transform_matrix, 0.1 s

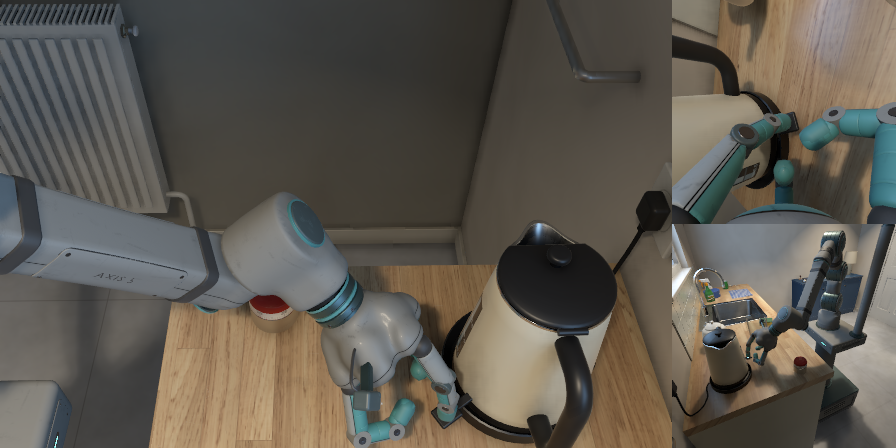R 617 146 46, 63 -30 -72, -65 31 -70, 19, tips 0 -1 179, 25 14 132, -25 14 132. Camera 486 -192 786, 2 64 -77, 100 -2 1
matrix: -0.431 -0.647 0.629 0.617 -0.902 0.310 -0.299 0.146 -0.002 -0.697 -0.717 0.046; gripper: 0.019; thumb: 0.000 -0.001 0.179; index: 0.025 0.014 0.132; middle: -0.025 0.014 0.132

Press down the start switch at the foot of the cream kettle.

matrix: -0.431 -0.649 0.628 0.617 -0.902 0.311 -0.298 0.145 -0.002 -0.695 -0.719 0.043; middle: -0.025 0.015 0.132
